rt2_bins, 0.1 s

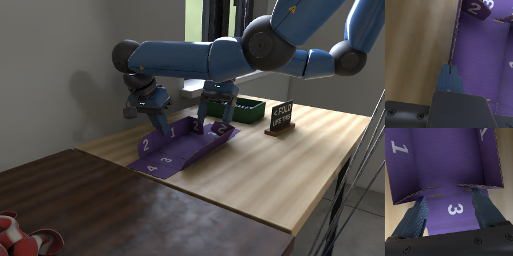R 490 -47 758, 4 41 -91, 99 -11 0, 70. L 578 84 768, -14 -46 -88, -99 12 9, 1. Base. Camera 155 820 1061, 40 -86 -32, -90 -43 3

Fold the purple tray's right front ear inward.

0 127 112 128 118 129 128 64 128 128 128 128 128 128 254 128 128 128
